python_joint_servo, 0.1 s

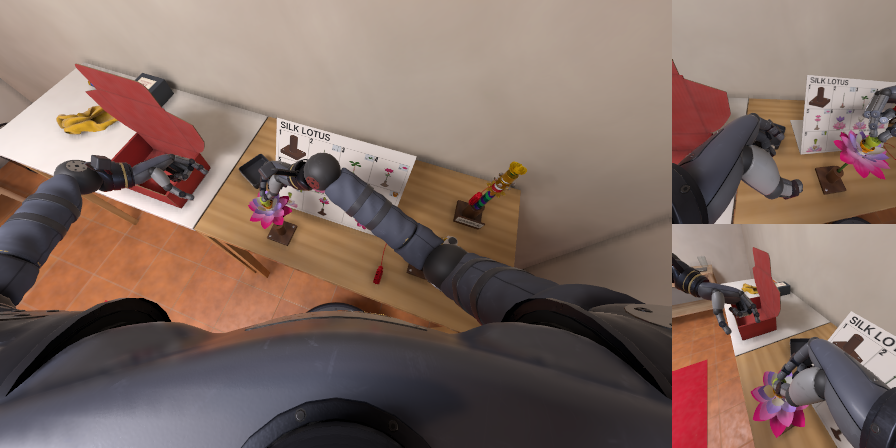R joints 27 2 -53 93 30 -59 42, 439 185 252, -27 52 -81, 90 43 -2, 0, tips 16 39 124, 16 55 125, 6 44 74, -10 40 66, -22 39 60. L joints 11 59 -19 73 120 -58 -27, 486 381 236, -15 -69 -71, -98 22 0, 46, tips 15 -5 124, 15 -88 125, 6 -44 74, -10 -40 66, -21 -39 59. Torso joints 918. Base. Head 0 66. Camera 109 0 806, 41 0 -91, 0 -100 0
right.servo_j([0.464, 0.032, -0.919, 1.625, 0.522, -1.026, 0.739])
right.gripper.move(0.000)
right.move_thumb(0.016, 0.039, 0.124)
right.move_index(0.016, 0.055, 0.125)
right.move_middle(0.006, 0.044, 0.074)
right.move_ring(-0.010, 0.040, 0.066)
right.move_little(-0.022, 0.039, 0.060)
left.servo_j([0.185, 1.027, -0.334, 1.274, 2.096, -1.013, -0.471])
left.gripper.move(0.046)
left.move_thumb(0.015, -0.005, 0.124)
left.move_index(0.015, -0.088, 0.125)
left.move_middle(0.006, -0.044, 0.074)
left.move_ring(-0.010, -0.040, 0.066)
left.move_little(-0.021, -0.039, 0.059)
torso.move(0.918)
base.move(0.000, 0.000, 0.000)
head.move(0.001, 1.150)

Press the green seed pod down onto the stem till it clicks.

right.servo_j([0.457, 0.032, -0.923, 1.605, 0.520, -1.009, 0.730])
right.move_thumb(0.015, 0.037, 0.124)
right.move_index(0.016, 0.057, 0.125)
right.move_middle(0.006, 0.043, 0.074)
right.move_little(-0.021, 0.039, 0.060)
left.servo_j([0.191, 1.024, -0.337, 1.267, 2.095, -1.017, -0.472])
left.move_index(0.015, -0.089, 0.125)
head.move(0.003, 1.150)
